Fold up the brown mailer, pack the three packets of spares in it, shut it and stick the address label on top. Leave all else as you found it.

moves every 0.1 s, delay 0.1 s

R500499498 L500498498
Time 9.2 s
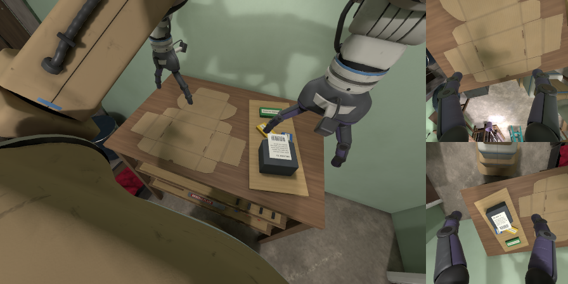C553 R545569301500600500418500557126t500426646i500574647e570493251 L464588368500600500582500443126t500575646i500426647e486502320 E535554

B500502501
B499508503
B498516505
B498523507
B497531510
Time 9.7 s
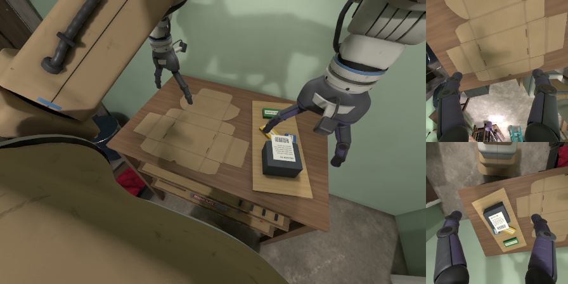C553 R545569301500600500418500557126t500426646i500574647e568493251 L463588368500600500582500443126t500575646i500426647e485502321 E535554

B496538513
B495544514
B495550516
B494555518
B494558519
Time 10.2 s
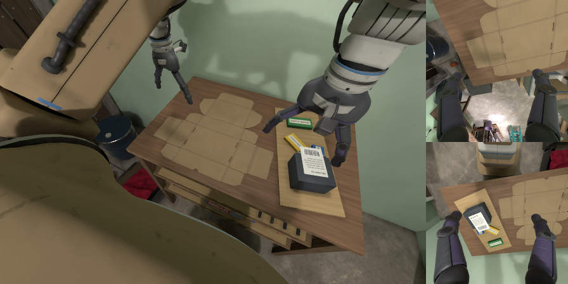C553 R545569301500600500418500557126t500426646i500574647e569493251 L463588368500600500582500443126t500575646i500426647e486502320 E535554

B493562521
B493563521
B493565521
B493563521
R502499497 B493563521
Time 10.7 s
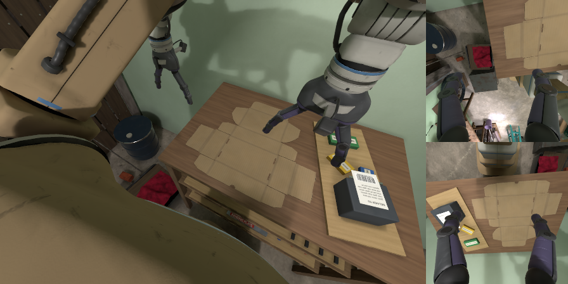C553 R545569301500600500418500557126t500426646i500574647e569493251 L463588368500600500582500443126t500575646i500426647e486502320 E535554

B494560520
B494558519
B494552517
B495548516
B496542514
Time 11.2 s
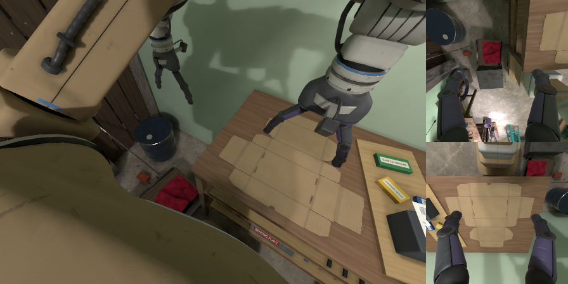C554 R546569300500600500418500557126t500426646i500574647e571493250 L464588367500600500582500443126t500575646i500426647e487502320 E535554

B496536512
B497529509
B498522507
B499513504
B499506502
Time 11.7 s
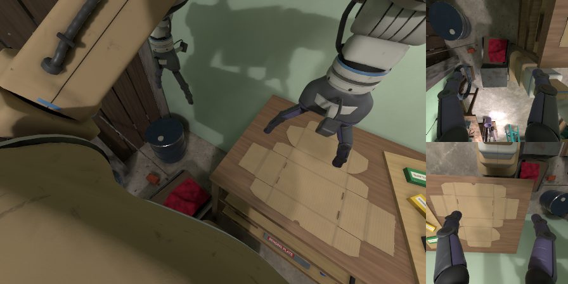C554 R546569300500600500418500557126t500426646i500574647e571493250 L464588367500600500582500443126t500575646i500426647e488502319 E535554

hold
hold
hold
hold
hold
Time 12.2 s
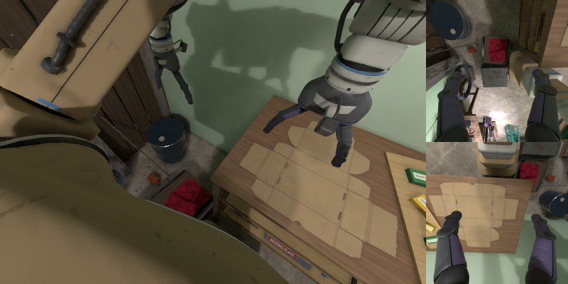C553 R545569301500600500418500557126t500426646i500574647e569493251 L463588368500600500582500443126t500575646i500426647e486502320 E535554

hold
hold
L500499498
R500504498e500512505 L500504498e503516504
R500513498e502526509 L500512499e507533507
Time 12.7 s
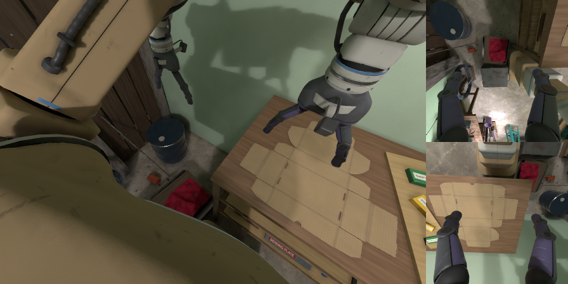C553 R545569301500600500418500557126t500426646i500574647e570494251 L463588368500600500582500443126t500575646i500426647e487503321 E535554

R500521498e502532508 L500520499e508543507
R500523498e501530505 L501523498e505540506
R500521498e500525503 L501521497e502530503
R500517497e498520501 L500515497e499521502
R500509497e497512500 L499508498
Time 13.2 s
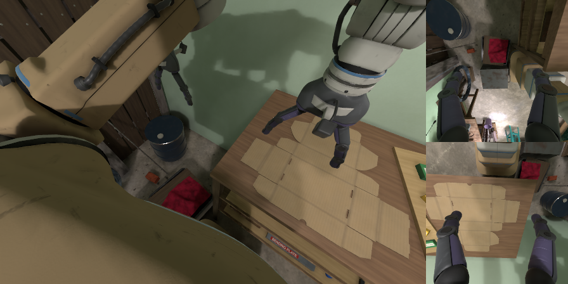C554 R545570300500600500418500557126t500426646i500574647e571497253 L463589367500600500582500443126t500575646i500426647e489510322 E535554

hold
L500498499
hold
hold
hold
hold
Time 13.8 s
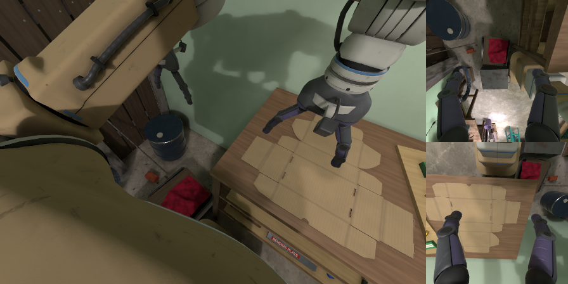C553 R545569300500600500418500557126t500426646i500574647e570496253 L463588367500600500582500443126t500575646i500426647e489510322 E535554

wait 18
L498500496499500502500
L496501495497501505500
L494503493495502508500
L492504492493503511500
L489505491492503514500
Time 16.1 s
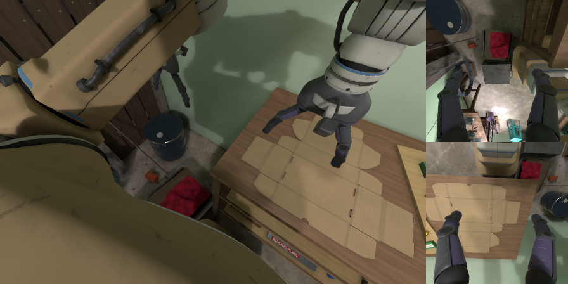C553 R545569300500600500418500557126t500426646i500574647e570496253 L461590365492599494581503442126t500575646i500426647e490511322 E535554

L486504491491504518500
L483503491490505522500e503514503
L483500493490505525500e504516502
L483496495491506528500
L484492499492508531500
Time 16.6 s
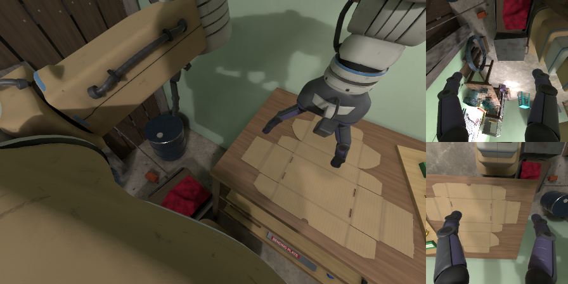C553 R545569300500600500418500557126t500426646i500574647e570496253 L452591362455587479571521433126t500575646i500426647e493519323 E535554

L487488503495509534500
L493485508498511536500
L499480513502513538500
L502474518511512542500e503533499
L493460520534504550500e500540498
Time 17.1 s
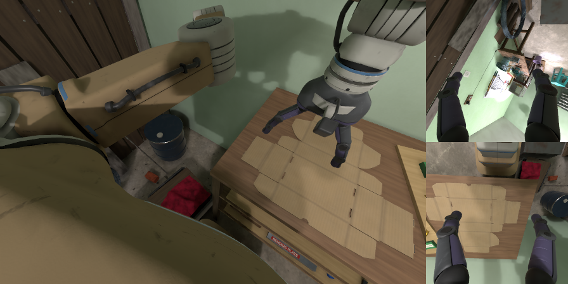C553 R545569300500600500418500557126t500426646i500574647e570496253 L447581369405531492526559423126t500575646i500426647e497537321 E535554

L475445513560495550500
L467433500578494547500
L475427487583500545500
L492427480582509545500
L512431482575519544500
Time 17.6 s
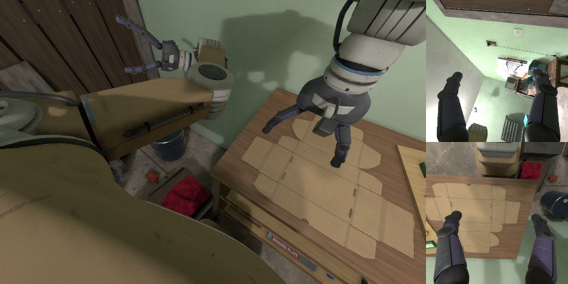C553 R545569300500600500418500557126t500426646i500574647e570496253 L437546368411461477454580539126t500575646i500426647e496555319 E535554

L531439492562529540500
L545448500550535537500
L552448497550540537500
L550442484559546537500
L548435468571553538500
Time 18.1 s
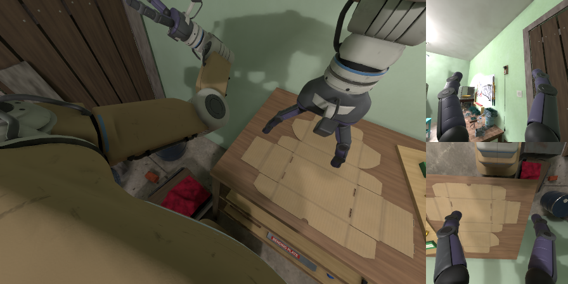C553 R545569300500600500418500557126t500426646i500574647e570496253 L457519366430435471478481596126t500575646i500426647e493565317 E535554

L548436453576558541500
L549437444571557542500
L553424440558550542500
L556401437536532536500
L558385428519514531500
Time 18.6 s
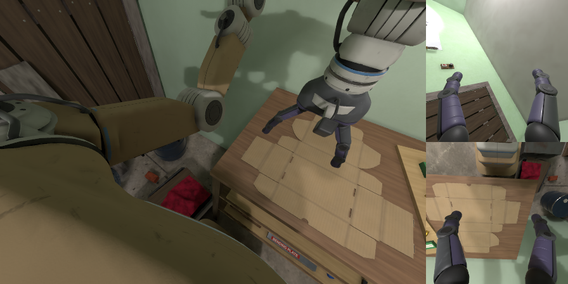C554 R545569300500600500418500557126t500426646i500574647e570496253 L488476338443432454579440490126t500575646i500426647e492559321 E535554

L556388420509499526500
L553402413507490523500
L549423411507485521500
R500499498 L548440410507482519500
L547454412507480516500e498458499
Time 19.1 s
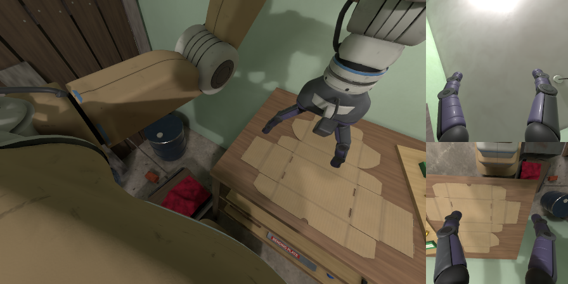C553 R545569300500600500418500557126t500426646i500574647e570496253 L517431295479424439597476496126t500575646i500426647e496533322 E535554

L544467419508479514500e495460499
L539479429508479511500e495465497
L535487437508478508500e495469495
L531493447507479506500e495473495
L527497456506482505500e494476495
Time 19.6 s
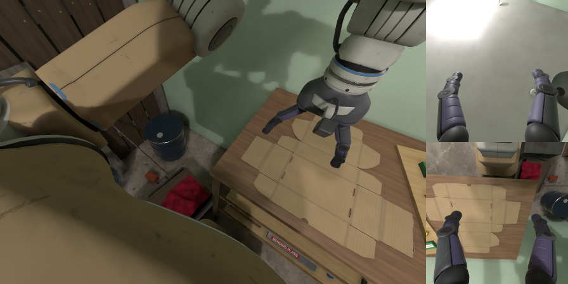C553 R545569300500600500418500557126t500426646i500574647e570496253 L540421261516432429595492529126t500575646i500426647e494515320 E535554

L522500464506484503500
L517501473505486502500
L513501479504489501500
L509501486503492501500
L505500491
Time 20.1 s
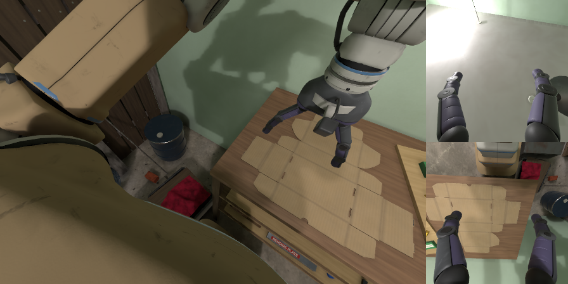C553 R545569300500600500418500557126t500426646i500574647e570496253 L550422248534438429587492548126t500575646i500426647e493507317 E535554

hold
hold
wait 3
L498498497
L498498496
hold
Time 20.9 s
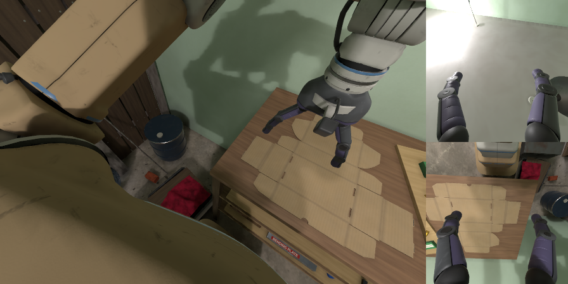C553 R545569300500600500418500557126t500426646i500574647e570496253 L550422248535439429587492549126t500575646i500426647e493507317 E535554

hold
hold
E496500
E477498
E446496
E412493
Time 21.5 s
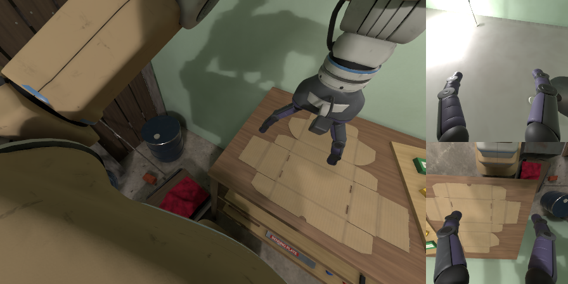C553 R541569302500600500415500553126t500426646i500574647e569496256 L549422249538439431584492553126t500575646i500426647e489507316 E532554

E387491
E376491
E384491
E409493
E445496
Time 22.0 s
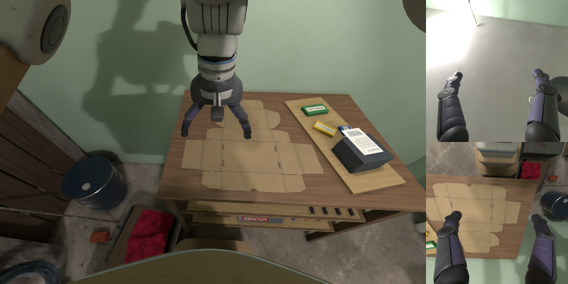C550 R492570312500600500400500493126t500426646i500574647e542497291 L530423274571439466537492592126t500575646i500426647e442508293 E497551

hold
hold
hold
hold
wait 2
R517509514503500501500t500507500i500493500e521497510 L491523509496500510500t500493500i500507500e474507504
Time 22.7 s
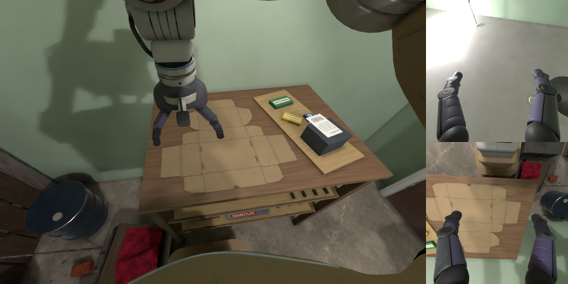C550 R485570311500600500401500484126t500426646i500574647e536497295 L525423277574439473529492596126t500575646i500426647e436508287 E491550

R534520530505500503500t500512500i500488500e540494517 L481547520492501520500t500488500i500512500
R541525536505500504500t500511500i500489500e546498519 L477557526491502524500t500489500i500511500
R542524535506499504500t500509499i500490499e544506518 L478557525491502525500t500491500i500511500
R543524535506499504500t500507500i500489500e542512518 L478558524491502525500t500493500i500511500
R541523534506500503500t500506500i500489500e540518517 L479556523491503525500i500511500
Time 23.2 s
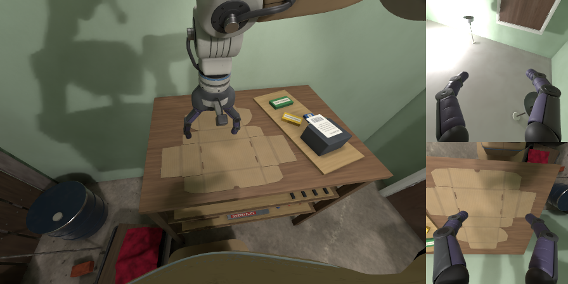C550 R502582328495599508402496483102t500440646i500559647e558498304 L516449288591464479529517594103t500560646i500441647e413515288 E491550

R541524535506500503500t500506500i500489500 L479557524491503525500t500495500i500511500
R542525536507500503500t500506500i500496500 L479557525491502525500t500494500i500504500
R542524536507500504500t500507500i500496500 L479556525491501525500t500493500i500504500
R541524535506500503500t500503500i500499500 L480556524490500524500t500492500i500503500
R541524536506500503500t500505500i500484499 L482557524490495523500t500495500i500514499
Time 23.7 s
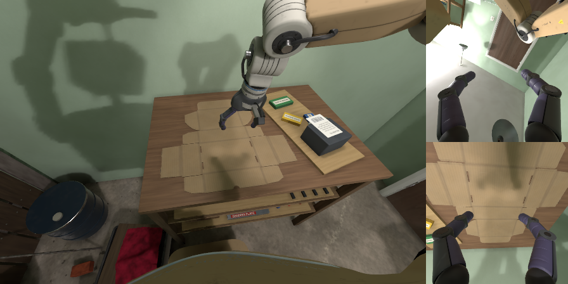C550 R524595348488597519402491482082t500450646i500548647e579509310 L504481302598503478518545587082t500551646i500452647e401516283 E491550

R540523535507500503500t500501500i500498500 L483557524491490522500t500500499i500502500
R541523535507500504500t500503500e527520500 L483557523492488522500t500499500
R539524534507499504500 L484557524491488522500t500492500i500511499
R531527528506499502500e515529503 L484557525491488522500t500498500i500497500
R521531520504500501500e507533505 L484558525491487523500
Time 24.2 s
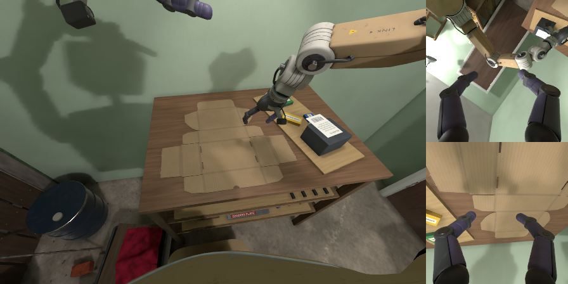C550 R545609368482594529403488480075t500453646i500545647e592521311 L494514316592537492482561577066t500544646i500461647e396512280 E491550

R509533511e500529505 L484557524491487522500
R502534504e493526506 L484558525491487522500
R499520500e493515504 L485557524493486521500
Re495505502 L485558524494484520500
R499499498 L487560524497481518500
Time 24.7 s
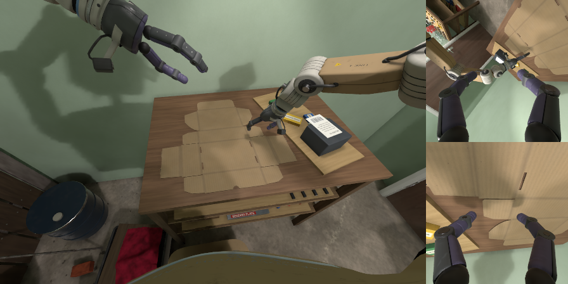C550 R548624372481593531403487480075t500453646i500546647e591531312 L485547330572569504442558557075t500546646i500454647e403510282 E491550

L489558525500478516500
L489559525501477515500e515514511
L489558525501478514500e520515512
L490560525501477515500e527519514
L491560526501477515500e534522514
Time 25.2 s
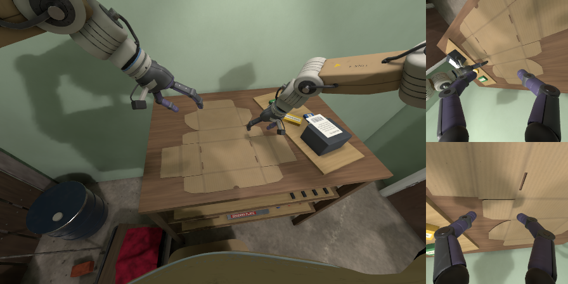C550 R548624372481593531403487480075t500453646i500546647e591531312 L478579345544587524411538526075t500546646i500454647e412518288 E491550

L491559526501477514500e541525513
L491558525502478514500
L493555520502482512500
L496548513502488507500
L498544507501494503500
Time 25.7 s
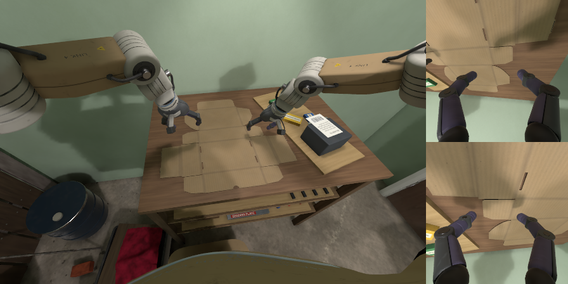C550 R548624372481593531403487480075t500453646i500546647e591531312 L472608357513593534401516494075t500546646i500454647e429529293 E491550

L499538503501498501500
L500522500
hold
hold
hold
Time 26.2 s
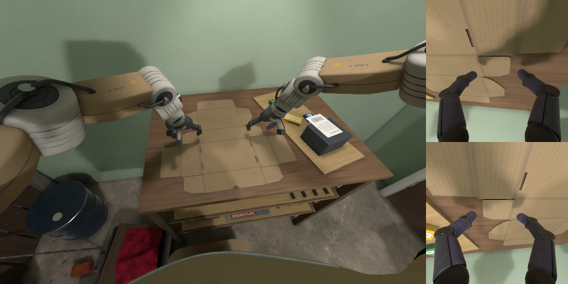C550 R548624372481593531403487480075t500453646i500546647e591531312 L472623360508593536401513489075t500546646i500454647e436540293 E491550

hold
L499499498
R498497497 L498499498
hold
hold
hold
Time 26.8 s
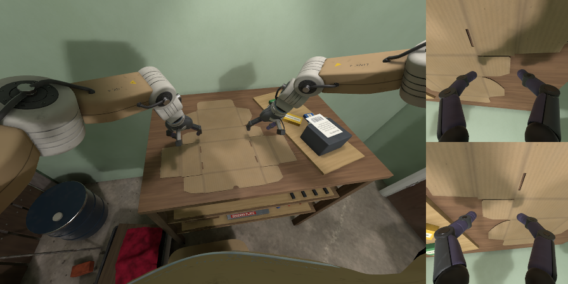C550 R548624372481593531403487480075t500453646i500546647e591530312 L471623360508593536401513489075t500546646i500454647e436540293 E491550

R499505497 L501506496
R497512496 L503513494
R497513496 L504514494
R497510496 L503509495
R496504493 L504505493
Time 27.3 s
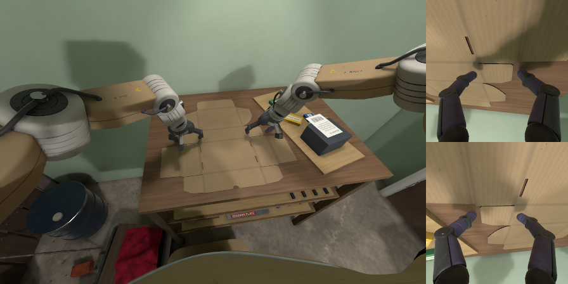C550 R547629371481593531403487480075t500453646i500546647e590534312 L473629359508593536401513489075t500546646i500454647e437543292 E491550

R493500489 L503501490499500499500
R488500487498500500500 L495499487498500499500
R481500485496500500500 L484499485496500499500
R474500482495500500500 L474499483495500499500
R469500479494500500500 L469499481494500499500t500501500e469493499
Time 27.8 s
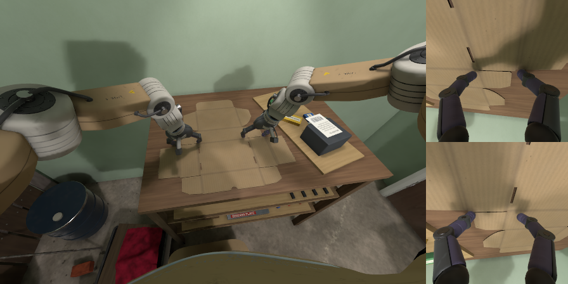C550 R539629365482594528403487480078t500451646i500546647e587534313 L468629353509594532402513488075t500545646i500454647e428542293 E491550

R466499478493500500500t500503500 L467499479493500498500e468492498
R466499477492500500500t500504500 L467499478493500498500
R466499477492500500500 L467499478493500499500t500502501
R468499479493500499500 L469499479493500499500
R472499482494500500500t500503500 L473499482494500499500
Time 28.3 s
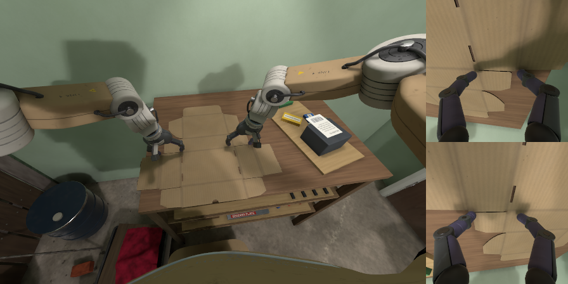C550 R523629354484597516402487482076t500453646i500546647e574534316 L452629342511597521402514487075t500546646i500454647e411539291 E491550

R478499485496500500500e479499501 L478500485495500499500t500503500
R488499490498500500500e487499500 L487500491
hold
L499500498499500500500
hold
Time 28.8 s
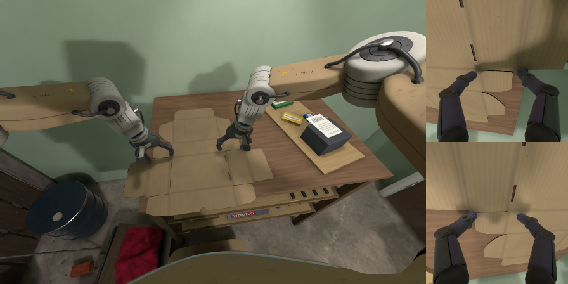C550 R517629350484598512402487483074t500455646i500546647e569533316 L446629338511598516402514486076t500546646i500454647e406538289 E491550

R500499499t500500501
Lt500502500
Rt500504496i500494494 L500499499t500502499
R501496501t500509491i500488486 L499496501
R501490501500499500500t500512485i500487485 L499490501
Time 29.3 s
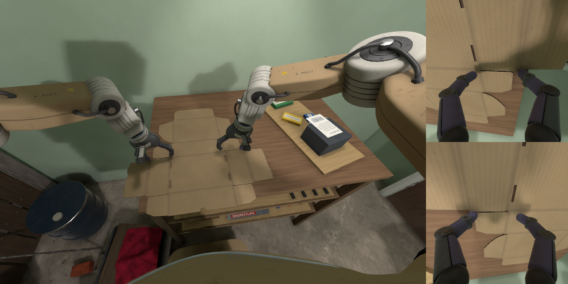C550 R517629350484598512402486483062t500459642i500539641e569533316 L446629338511598515402513486077t500548646i500454647e406538289 E491550

R500476491501494500500t500510489i500494493 L505481495t500499500
R497466476502487500500t500508498i500493501 L514476488500500502500
R496464463505476499500t500496504i500498498 L526483481500500505500
R496470455507467498500t500496501 L537494477499499507500
R496485452508462498500t500499495e508481495 L541499476499499508500
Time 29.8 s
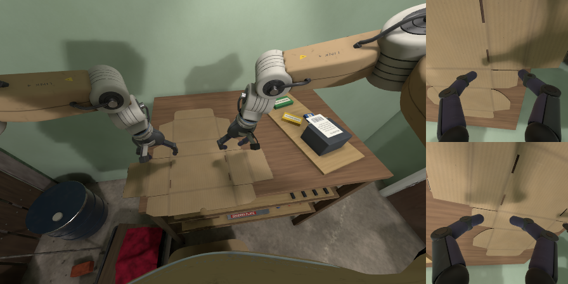C550 R516615339482598513410489457045t500467636i500529633e574524315 L454622333507599515401509486076t500547646i500454647e409534290 E491550

R496499452509461498500t500504494e502489497 L540501477499499507500e547495507
R495504451509461498500t500506498i500490496 L533507479499499505500e539495505
R495506450509461497500t500499501i500500499 L525514482e529504502
R495509450510462497500t500501500i500497499 L515517488
R495514450510462497500t500499498i500505501 L507517493
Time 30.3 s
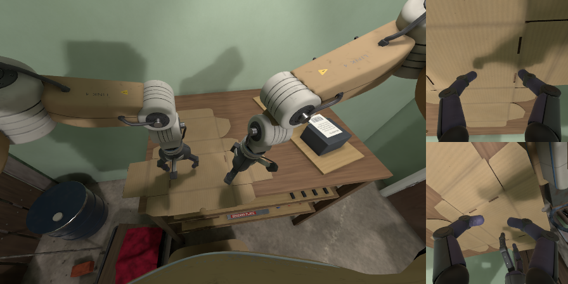C550 R513616311475596515468507406041t500469632i500526629e572518313 L471627323497599514401500484076t500547646i500454647e429534293 E491550

R494517452511462497500i500504501 L502509497
R495519454511464497500t500500499
R497512469507478498500
R499503488502492499500
L500499499
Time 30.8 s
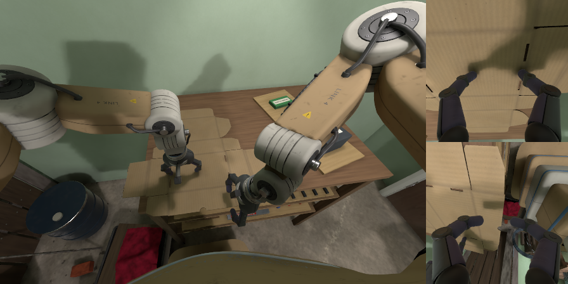C550 R512624293471594516515521404044t500469630i500530630e561525315 L472630322498599514401500484076t500547646i500454647e431536294 E491550

hold
hold
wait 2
L500499500
hold
hold
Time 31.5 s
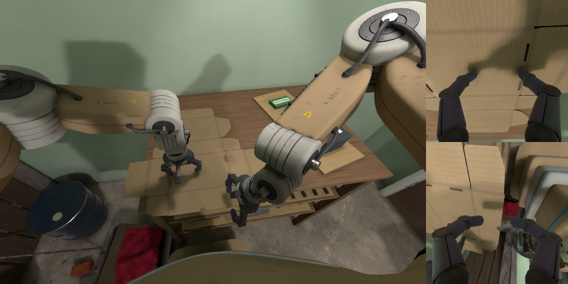C550 R512624293471595516516521403044t500469630i500530630e561525315 L472630323498599514401500485076t500547646i500454647e431536293 E491550

hold
L499501499
L499505499
L499508499
R499499499 L499508498
L499509498t500499501
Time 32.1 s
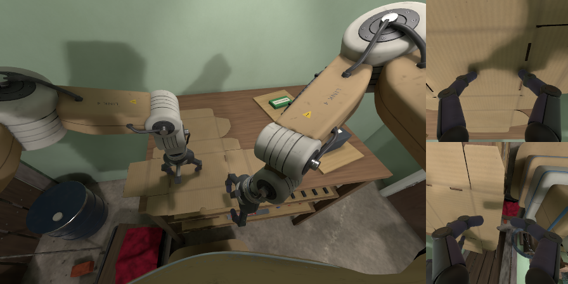C550 R512624294471595516516521403044t500469630i500530630e561525315 L473630323499599514401501485076t500548645i500455646e430537294 E491550

hold
Lt500498501i500498501
hold
Li500498502
R499506500503501499500 L498510498t500498501i500498502
R498520502509502497500 Lt500497501
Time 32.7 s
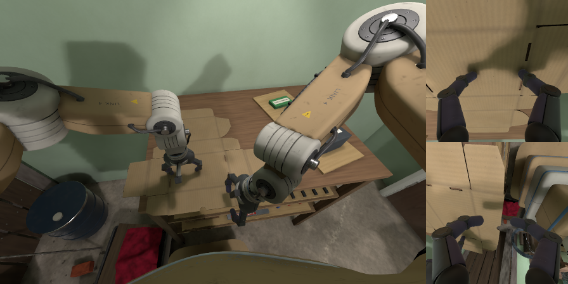C550 R512624294472594516515521404044t500469630i500530630e559526315 L473630323498599514401500485076t500548646i500455645e431537294 E491550

R497527503514502497500 Li500497502
R496526503515502499500
R495518505511501501500e473528492
R495508510506500501500e501519500 Li500498502
R497501515503500501500e515506505 Lt500498501
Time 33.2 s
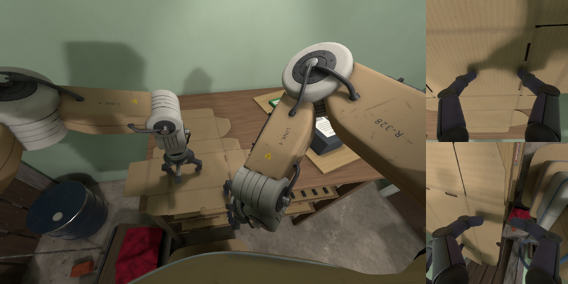C550 R510636297474590536513540409044t500469630i500530630e544539312 L473630324498599514401500485076t500546646i500454646e431537294 E491550

R497499515502500501500
R498493512 Li500498502
R499484507
R499477505
R498472508
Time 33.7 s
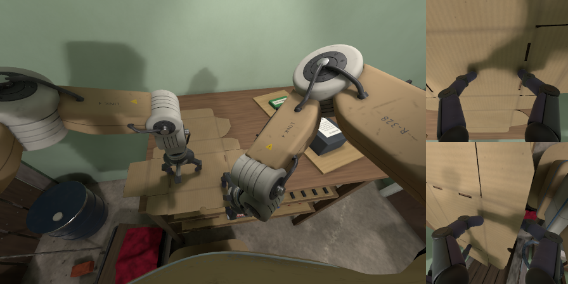C550 R509632304473589538513542410046t500469630i500532631e548534314 L472630324498599514401500485076t500547646i500454646e431537294 E491550

R498472513i500496499
R497475517i500493498
R496479522i500491497 Li500497502
R496483526501500500500i500490497
R496488529502500500500i500489497
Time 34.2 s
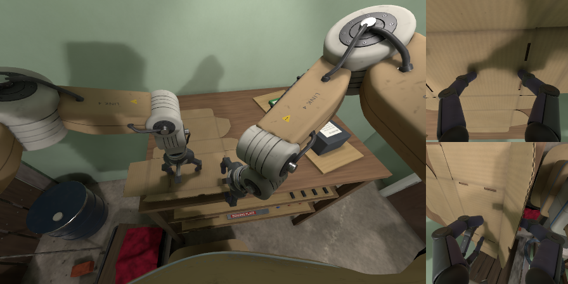C550 R508620312473589538513542410049t500470630i500535632e557524315 L472630324498599514401501485076t500547646i500454646e430537295 E491550

R496495530504500500500i500489497e513497501
R497499524504500501500i500489496 Li500497502
R498499513i500489496 L499510498
R500499496500500500500i500491497 Lt500498500
R503500478497500500500
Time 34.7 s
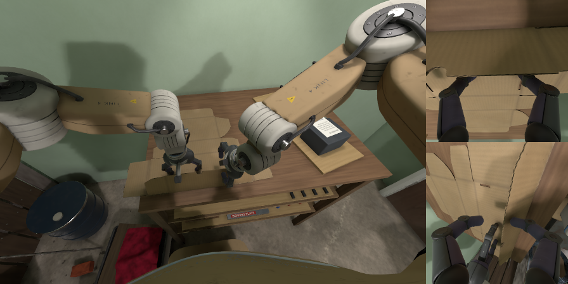C550 R506619322473587541513546412041t500469630i500528629e561523315 L472630324499599514401501484076t500547646i500454647e430537294 E491550

R506500467494504501500i500496500
R509500466492511504500i500499501
R511499470490520506500i500501501
R513497475488526508500i500502501
R513496480486530509500i500504502
